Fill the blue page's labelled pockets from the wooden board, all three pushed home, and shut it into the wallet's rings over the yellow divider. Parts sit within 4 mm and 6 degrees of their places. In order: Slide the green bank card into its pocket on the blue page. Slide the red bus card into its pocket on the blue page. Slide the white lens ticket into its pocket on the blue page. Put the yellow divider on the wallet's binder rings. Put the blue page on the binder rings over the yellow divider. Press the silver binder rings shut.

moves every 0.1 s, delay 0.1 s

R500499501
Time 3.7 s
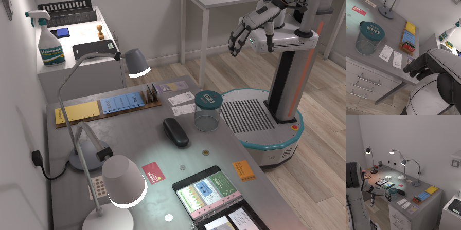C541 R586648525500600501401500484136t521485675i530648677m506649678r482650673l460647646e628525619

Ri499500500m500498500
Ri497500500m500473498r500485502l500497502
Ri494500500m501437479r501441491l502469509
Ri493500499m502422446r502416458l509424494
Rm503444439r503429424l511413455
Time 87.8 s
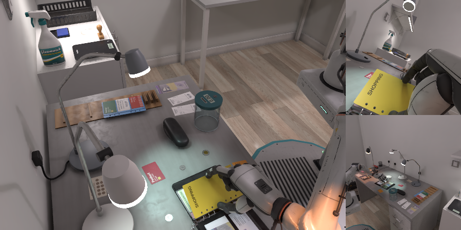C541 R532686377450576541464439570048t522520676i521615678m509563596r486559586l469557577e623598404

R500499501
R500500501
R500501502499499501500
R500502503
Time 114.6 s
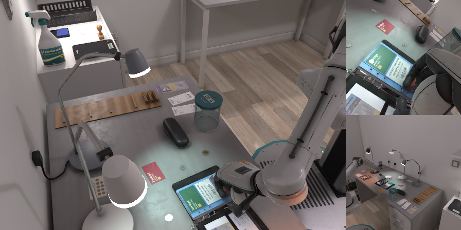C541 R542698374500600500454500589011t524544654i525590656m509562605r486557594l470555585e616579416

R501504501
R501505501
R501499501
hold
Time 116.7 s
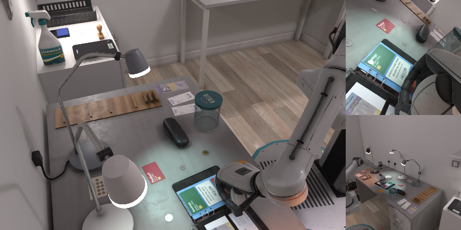C541 R542699374500600500454500589000t525558651i527575652m509561596r486557586l470557577e616579416

Rt501508498i501492498m500501496l500501497
Rt501510497i501491497m500501497r499501497
Rt502511496i502490496m500502498r499502498l500501498
R501499501t499492503i498509503m500500509r500499508l500498507
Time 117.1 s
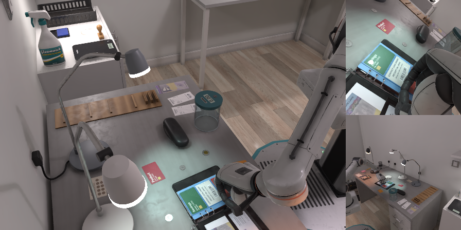C541 R542699374500600500454500589000t525558652i527574653m509562591r486558582l470558574e616579416

R501490502t500486504i498515503
R501477502t499481503i497519503r500499507
R501464501t499481502i498519501m500500503r500500503l500500502
R501459501i498512500m500500503r500500503l501500503
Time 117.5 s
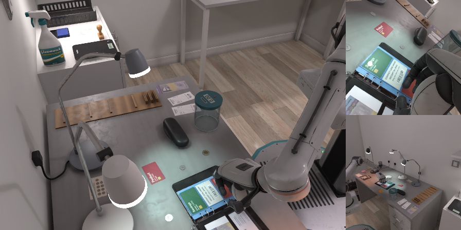C541 R542690374500600500454500589016t524540655i524593657m509562601r486557590l469556581e618574418

R501463501t499492501m500500505
R501474502t500497499r500500502
R501487502t500499499l500500501
R501496501
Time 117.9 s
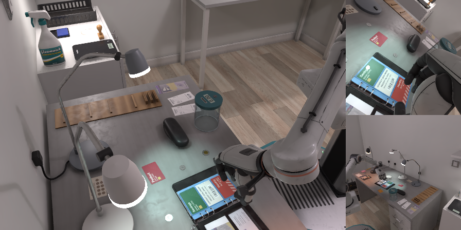C541 R542679374500600500454500589027t523533655i523600656m509562606r486557593l470556584e620568420

hold
hold
hold
hold
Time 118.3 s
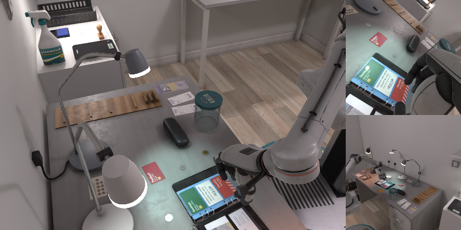C541 R542679374500600500454500589027t524533655i523600656m509562606r486557593l470556584e620568420

hold
hold
hold
hold
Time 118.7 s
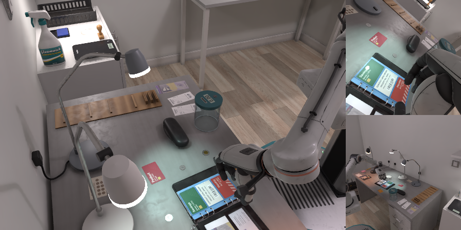C541 R542679374500600500454500589027t524533655i523600656m509562606r486557593l470556584e620568420

hold
hold
hold
hold
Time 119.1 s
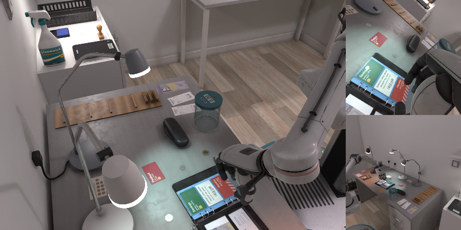C541 R542679374500600500454500589027t524533655i523600656m509562606r486557593l470556584e620568420

done
